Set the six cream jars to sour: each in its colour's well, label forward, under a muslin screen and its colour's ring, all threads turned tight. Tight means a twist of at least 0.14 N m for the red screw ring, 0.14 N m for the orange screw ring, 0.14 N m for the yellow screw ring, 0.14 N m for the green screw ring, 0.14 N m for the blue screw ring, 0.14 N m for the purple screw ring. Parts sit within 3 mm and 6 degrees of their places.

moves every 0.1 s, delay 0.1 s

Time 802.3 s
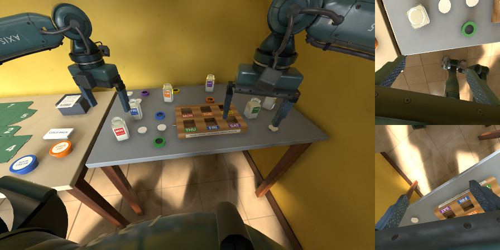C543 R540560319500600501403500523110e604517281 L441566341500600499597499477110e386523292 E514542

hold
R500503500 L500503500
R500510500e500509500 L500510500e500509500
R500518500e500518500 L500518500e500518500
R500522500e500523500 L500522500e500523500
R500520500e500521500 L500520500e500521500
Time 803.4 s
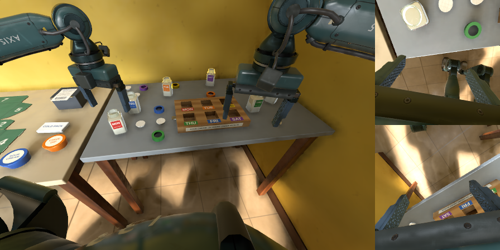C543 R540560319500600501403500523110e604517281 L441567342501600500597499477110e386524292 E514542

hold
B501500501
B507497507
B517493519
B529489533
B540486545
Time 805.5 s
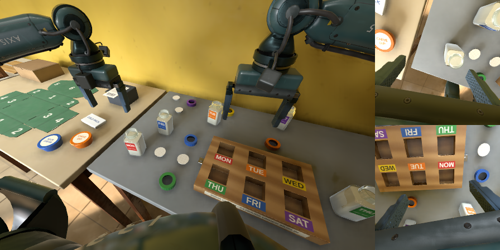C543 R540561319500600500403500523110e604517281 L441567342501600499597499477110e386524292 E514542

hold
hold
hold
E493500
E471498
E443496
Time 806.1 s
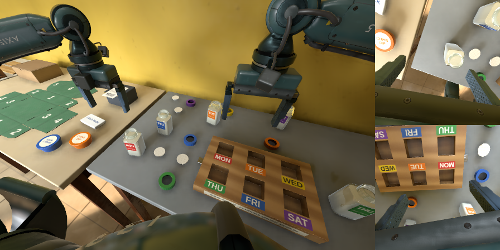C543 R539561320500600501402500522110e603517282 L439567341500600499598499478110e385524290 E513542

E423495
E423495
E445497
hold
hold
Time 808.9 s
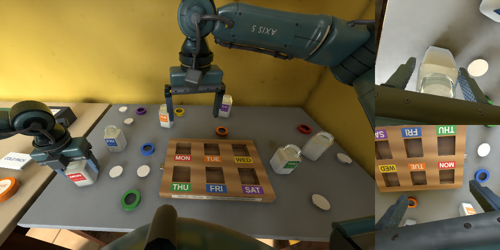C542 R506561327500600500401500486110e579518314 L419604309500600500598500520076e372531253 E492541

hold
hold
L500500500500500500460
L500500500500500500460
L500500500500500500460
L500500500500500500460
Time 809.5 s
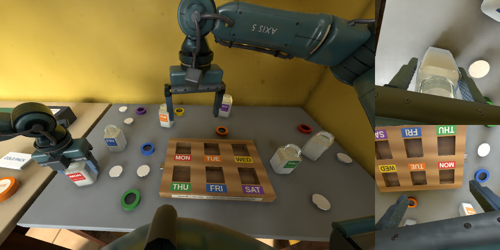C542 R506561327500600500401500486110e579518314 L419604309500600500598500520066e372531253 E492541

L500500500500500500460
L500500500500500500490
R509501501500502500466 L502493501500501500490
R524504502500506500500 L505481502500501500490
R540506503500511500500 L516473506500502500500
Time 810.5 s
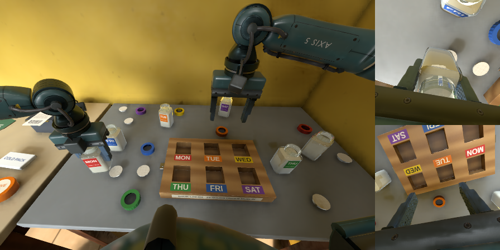C542 R533565329500600501401500512076e603523304 L436593315500600500599500514054e380524267 E492541

R563509505499517500500e539515464 L552493516501504500500e536490538
R563510504499516500500 L552493517500503499500e539492535
R563511504500516499500 L552493517500503499500
R562510504500517499500 L552493517500504500500
R562509504500517500500 L551493516501504500500
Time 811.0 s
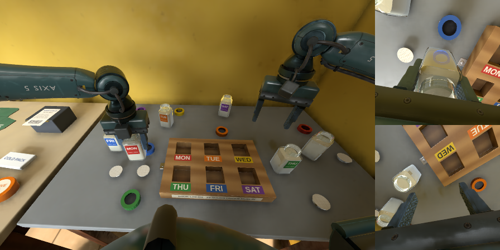C542 R566570331500600500409500541076e623531285 L463589324500600500600500508054e400519287 E492541

R562510504500516500500 L551494516501504500500
R562510504500516499500 L549495516500504500500e545501520
R561510504500517499500 L546498515500504499500e544501516
R559511503500517500500 L539502513500503499500
R554513503500516500500 L529507510501503500500
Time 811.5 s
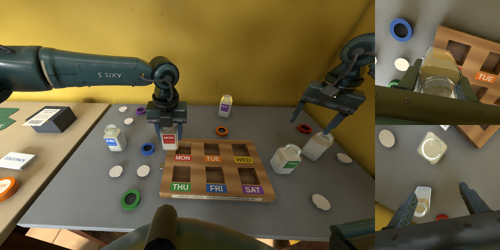C542 R598576334500600500426500567076e631538269 L489587333500600499600500500054e424520299 E492541

R545514503500515499500 L518507506
R534516502500513499500
R520513501500509499500
R508507501500505500500 L499499500
hold
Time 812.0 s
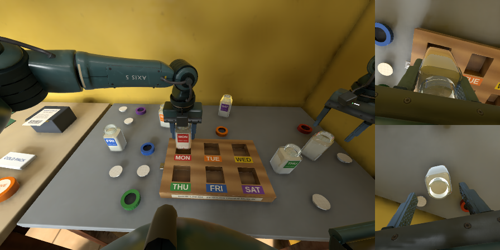C542 R620583336500600500444500583076e633540263 L498590335500600500600500498054e432522301 E492541

R500500500 L500499500
hold
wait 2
R499499499
hold
hold
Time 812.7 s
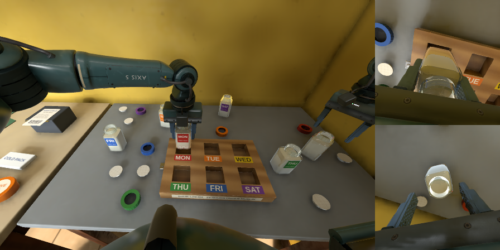C542 R620583336500600500446500584076e633540263 L498590336500600500600500498054e432522301 E492541

hold
R500518502 L500505499500501500500
R500536504 L500512498500502499500
R500543503 L500518498
R500537501 L500519499
R500527500 L500517500
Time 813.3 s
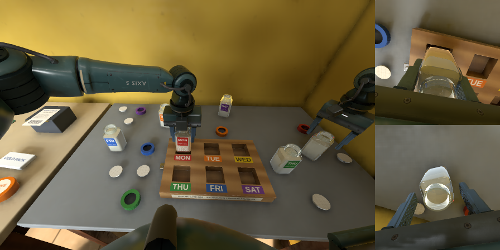C542 R620595337499600499446500584076e633541263 L498594335501600500600499496054e432524302 E492541

R500519500 L500515500
R500510500 L500510500
L500505500
L500502500
hold
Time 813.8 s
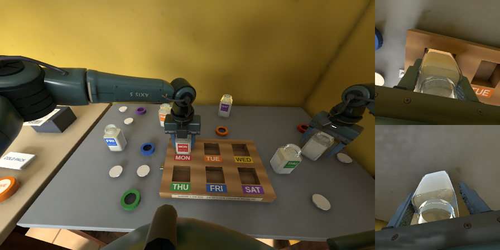C542 R620604337499600500446500584076e633542263 L498601335501600500600499496054e432528303 E492541

L500499500
hold
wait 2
R500500500500500499460 L500500500500500500516
R500500500500500499460
R499500500500500500460
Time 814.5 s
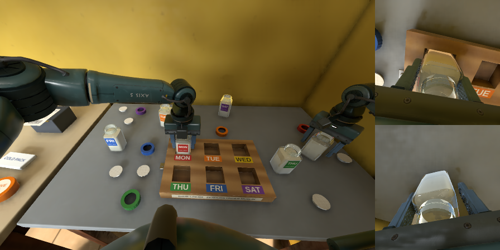C542 R620604337500600500446500584069e633542263 L498602335501600500600499496062e432528303 E492541

R500500500500500500460
R500500500500500500460
R500500500500500500490
R498493501500501500490 L500491500
R495481503500504500490 L500475499
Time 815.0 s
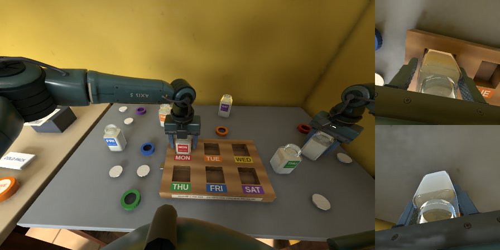C542 R620604337500600500446500584054e633542263 L498602335501600500600499496070e432528303 E492541

R484473509500507500500 L499458499500500501506
R469474515500509500500e494492520 L499447500e500472493
R456480519500511500500e491490527 L489447502e493472491
R450485519501511500500e488491531 L471454504500499500500
R446489514500511500500e487494530 L453469505
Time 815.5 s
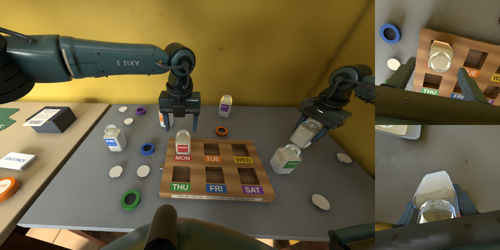C542 R605593343500600500459500591054e631539271 L495579335500600500600500496076e430518300 E492541

R445490509500511500500e486492528 L442486507
R444492503500512500500 L437500509500499500500
R444492498501512500500 L435507509
R445492492500511500500 L435508508
R447493486500511500500 L436508508499499501500e464509480
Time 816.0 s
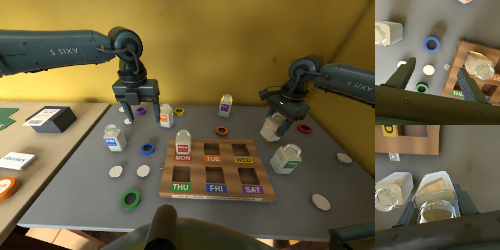C542 R576589345500600500479500598054e623536285 L464575339500600501600500497076e409516291 E492541

R450495482500512500500 L439509508e469508480
R454497480500512500500 L444511508500499500500e474508482
R463501481500511500500 L453514506
R472506484500509500500 L465516504
R483507489500507501500 L479514503500499501500
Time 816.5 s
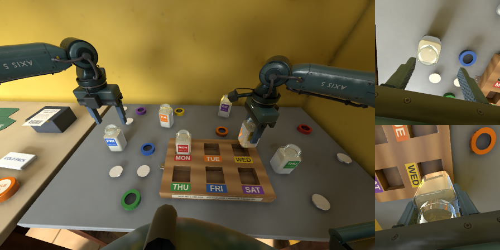C542 R553588335501600500499500600054e616533294 L435581343501600500600499499076e393521281 E492541

R493504495 L491507502
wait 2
R500499500
hold
R500500500 L500502500
R500505500501500499500 L501517500
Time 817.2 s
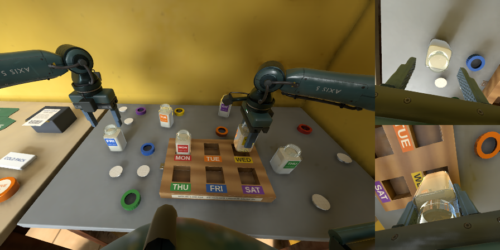C542 R550590333499600500503500600054e615534296 L431583344500600500600500500076e391523280 E492541

R499512501 L501534501
R499517501 L501542501
R500519501 L500539500
R501518499 L500529500
R500514499 L500518500
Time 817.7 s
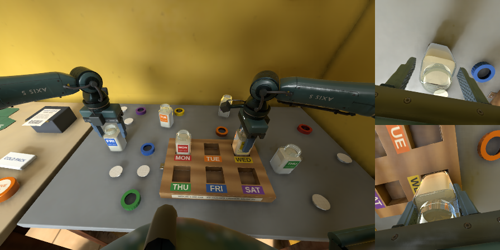C542 R550597333500600500503500600054e615537296 L431599344500600500600500500076e391530282 E492541

R500510500 L500509500
R500505500
R500502500
hold
hold
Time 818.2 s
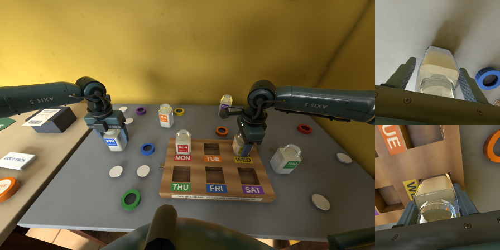C542 R550602333500600500503500600054e615538297 L431604344500600500600500500076e391533283 E492541

R500500500500500499516 L500500500500501500460
L500500500500501500460
L500500500500500500460
L500500500500500500460
L500500500500500500460
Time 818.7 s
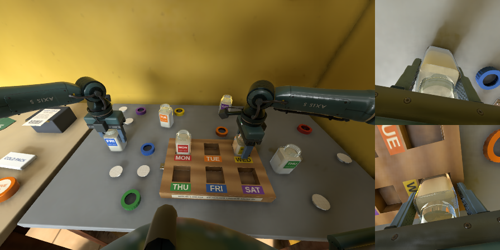C542 R550602333501600500503500600070e614538297 L431604344500600500600500499054e391533283 E492541

L500500500500500500490
R500498500 L501498499500500500490
R500484500500500501500e501491498 L503487497500500500490e500490498
R501468499500500501490 L508475493
R510457498500500501500 L520472483
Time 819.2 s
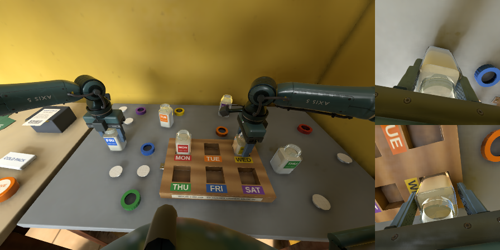C542 R550598333500600500503500600070e615537296 L432601343500600500600500499054e391531282 E492541

R523458498 L533478473
R542471498 L542485468
R557486497499500500500 L546489467
R565495496 L549492468
R565499496 L549493471e520489514
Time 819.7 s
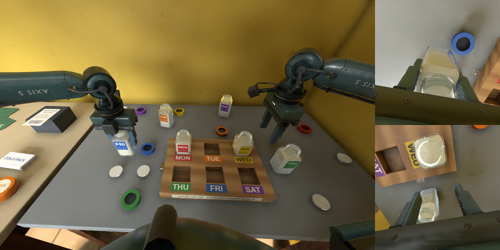C542 R569583332500600500503500600060e623534285 L451592328500600500600500499054e392525282 E492541

R565501496 L551494473500501499500e526488517
R565502496 L552494475e532489519
R565502496 L554494478e536491520
R565502496 L555494481e541491520
R565501496500499500500 L555494484
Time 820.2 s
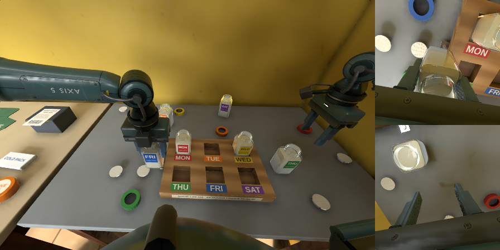C542 R603583331500600500503500600060e633539264 L479589315500600500600500498054e407519291 E492541

R564502496 L555494486
R563507496 L556494489
R561513497 L556496492
R554522498 L554498494500501500500
R542529498 L548500496
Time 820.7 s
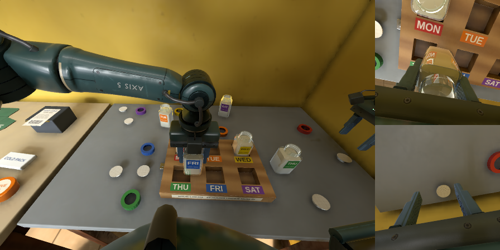C542 R637587329499600500502500600060e635542255 L508587309500600500600500498054e432517300 E492541

R527532499 L538505498
R513530500 L527508500e526505501
R504518500 L514506501e514502500
R500506500 Le504499499
hold
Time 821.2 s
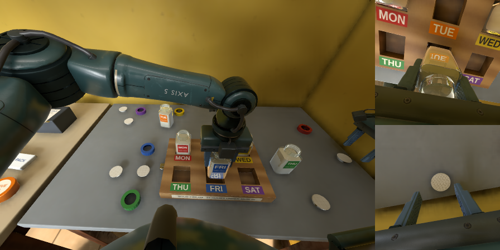C542 R647600329500600500502500600060e635542255 L524590309500600500600500497054e450520302 E492541

L499499500
hold
hold
R500514504 L499505500
R501528507 L499512499499500500500
R501529505 L500517499
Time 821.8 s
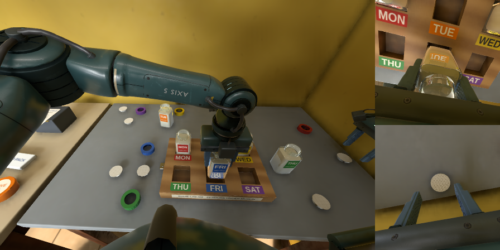C542 R647602329500600500502500600060e635542256 L523590309500600500600500497054e450520302 E492541

R500520502 L500519499
R500509500 L500517499
L500515500
L500510500
L500505500
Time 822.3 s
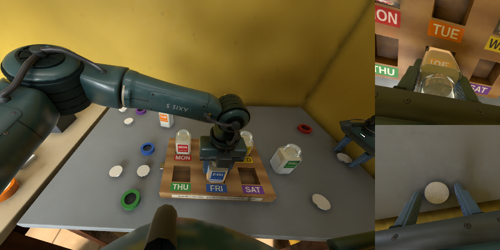C542 R647611331500600500502500600060e634543258 L523600308500600499600500497054e451525303 E492541

R500500500 L500502500
hold
hold
hold
R500500500500500500476 L500500500500500500516
hold
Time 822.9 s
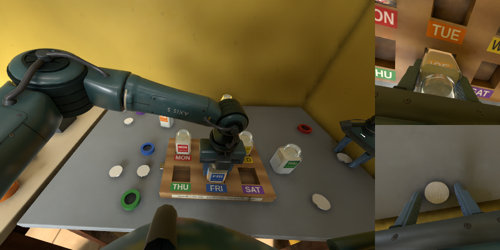C542 R647611331500600500502500600060e634543258 L523601308500600499600500497054e451526303 E492541

hold
hold
hold
hold
R499491500 L500491500
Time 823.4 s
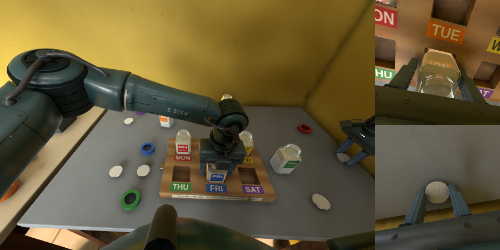C542 R647611331500600500502500600040e634543258 L523601308500600499600500497070e451526303 E492541

R498476500 L500475500501500500500
R491462501 L499459500501500500490
R480455503 L499448500
R466458505 L491448507500499500500
R453466506 L477456518501498500500
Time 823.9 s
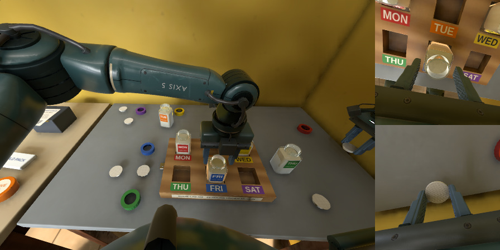C542 R641595332500600500502500600040e635542257 L523583309500600500600500497060e449518301 E492541

R444475505 L463473529501496500500e467487495
R439483504 L454491536502495500500e462496497
R437489502 L451505539502495500500e461504498
R437492501 L450512540502495500500
R437493498 L450514540502494500500
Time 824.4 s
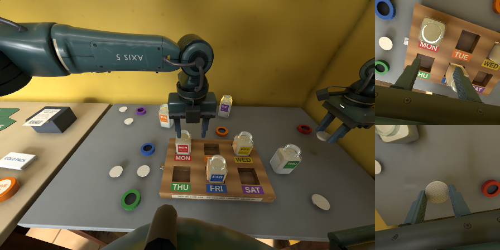C542 R611585333501600500502500600040e634541261 L502576325500600503600500505060e433514299 E492541

R438493495e493491522 L451514539502494501500e480507498
R437492493 L450514539502494501500e475512496
R439491492500500500500 L450512539503494500500e475514496
R438493489 L450513540503494500500e479513496
R439493487 L451513540502495501500
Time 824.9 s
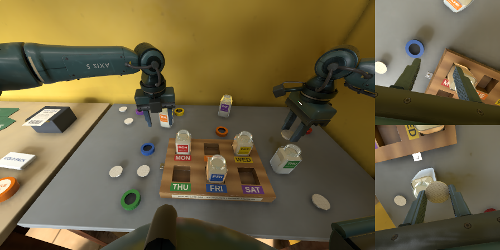C542 R578580329501600500502500600040e630536274 L475583346499600507599499516060e417520297 E492541

R439492484 L451514539502495501500
R439492482 L450514539502494501500
R440493480 L450514539502494500500
R441493478e468483535 L451513539503494500500
R444495477501500501500e465481532 L454514537503494501500
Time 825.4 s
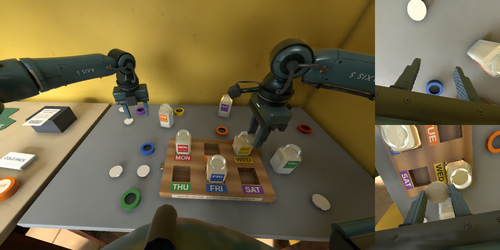C542 R546576319500600500502500600040e618529292 L449590367498600509597499526060e412528297 E492541

R448497476 L458515534502495501500
R457501479 L465517529502495501500
R467507483 L474518522502495501500
R479508489 L485515513502497501500
L495507506
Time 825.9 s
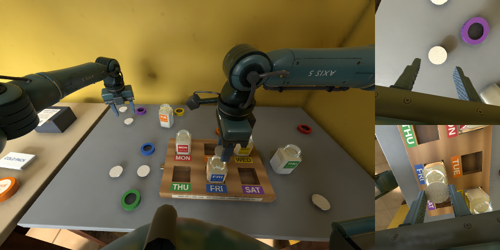C542 R524577308500600500502500600040e600523306 L430599381496599512594500535060e419537300 E492541

R498501499 L500501502
hold
hold
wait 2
R501500501
hold
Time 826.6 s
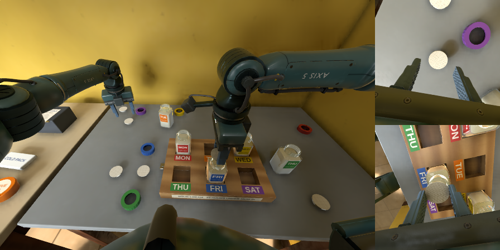C542 R522578308500600500502500600040e598523308 L429600382495599513594500535060e420539301 E492541

hold
hold
R501508501 L501515501
R502516502 L502528502
R502517502 L502530502
R501513501 L501520501
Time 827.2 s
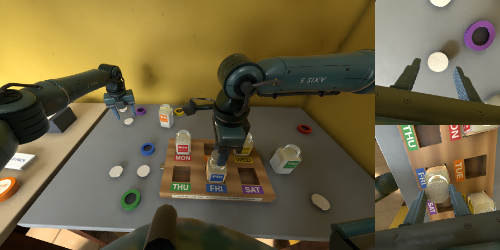C542 R523581308500600500502500600040e598525308 L429606383495599513594500535060e422542302 E492541

L500510500
R500502500
hold
hold
R500500500500500500520 L500500500500500500476
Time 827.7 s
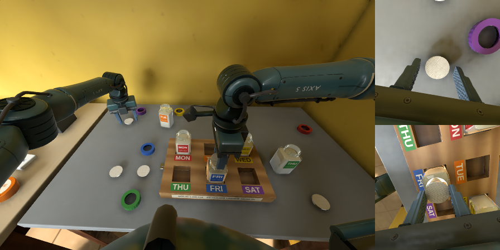C542 R523585308499600500502500600040e598526308 L430611383495599513594500535060e423545302 E492541

hold
hold
hold
hold
hold
R504493501500500500516 L503492498
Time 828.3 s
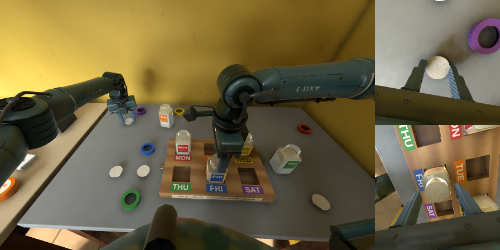C542 R523585308500600500502500600060e598526308 L429611383495599513594500535041e423545302 E492541

R510480502500499500500 L506478496
R524475505 L516468489
R543483508500498500500e536500470 L530467479
R558493511500497500500e547510459 L541471470
R565500512e546516453 L547474466
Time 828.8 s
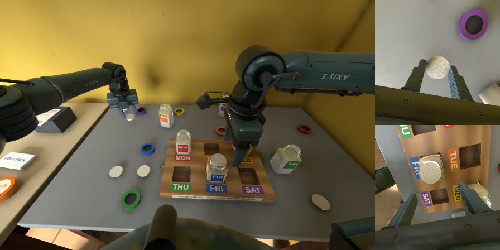C542 R533577311499600500500500600076e608525301 L437600378495599513594500535041e417536300 E492541

R565503512499498499500 L550477465
R566505512499498499500 L551479464e503477497
R564507512500497499500 L552479464
R560508511 L552479464
R550511510500498499500 L552479464
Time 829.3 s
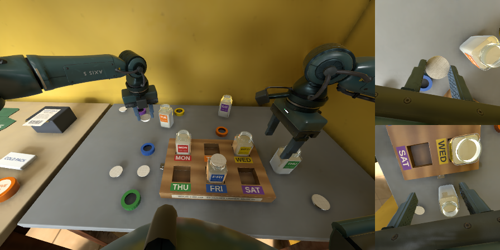C542 R566578317499600500496500600076e628535276 L462588360495599513594500535041e415524297 E492541

R537514507500498499500 L550480464
R523513505 L549482466500500500500
R510507502 L546485468
R502502501500500500500 L540491472
L531499478
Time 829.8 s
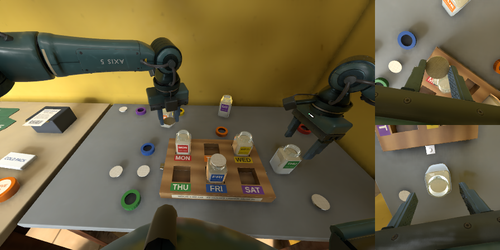C542 R583584321500600500493500600076e633539265 L488578342495599513594500535041e426516298 E492541

L520503486500500499500
L509503494
Le502497499
hold
hold
